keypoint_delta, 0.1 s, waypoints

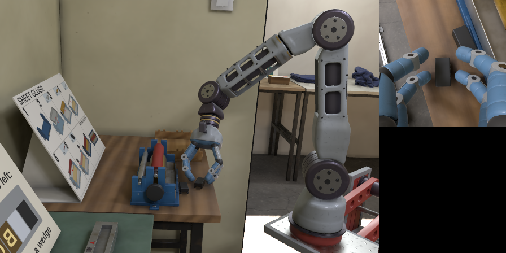R 52 423 1007, -14 82 -56, -97 1 25, 35, tips 18 -26 147, 18 25 146, -18 25 147, -18 -25 147. Base. Camera 454, 1 27 96, 100 -5 0

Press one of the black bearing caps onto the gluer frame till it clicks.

R499502499496499501504499499t500500500i500500500m500495501r500505500 B500500500
